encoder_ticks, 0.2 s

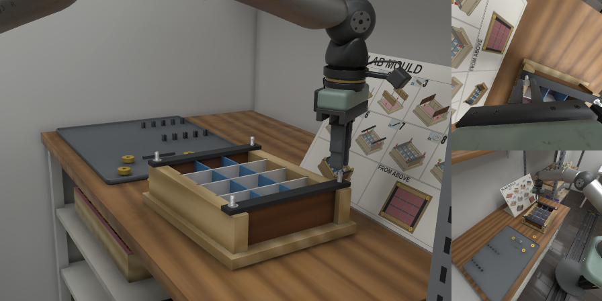R joints 19 61 6 48 -6 70 46, 715 -200 125, 0 0 -100, -87 -50 0, 14. Torso joints 585. Base. Camera 128 -878 400, 46 84 -29, 88 -48 2
2265,2747,2118,2598,1983,2847,2570,14,585,0,0,2048

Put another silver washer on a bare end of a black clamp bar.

2265,2756,2118,2589,1983,2847,2569,9,585,0,0,2048
